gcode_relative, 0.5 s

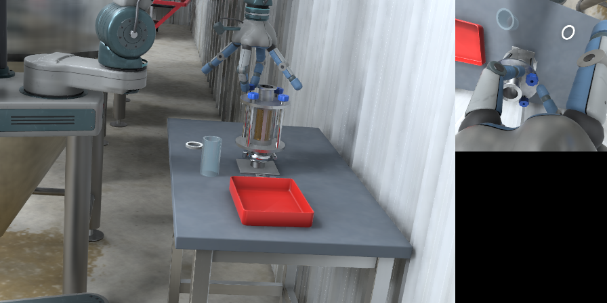R 530 -65 212, 1 -1 -100, 70 71 0, 39, tips 0 -29 158, 124 0 139, 0 29 157, -124 0 139. Camera -151 -1603 577, 36 88 -31, 93 -35 10

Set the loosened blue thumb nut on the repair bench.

G91 G1 X-0.2 Y1.0 Z0.3 A0.3 B0.1 C0.2 S36.8
M100 (thumb) 0.0 3.0 0.7
M100 (middle) 0.0 -2.1 0.0
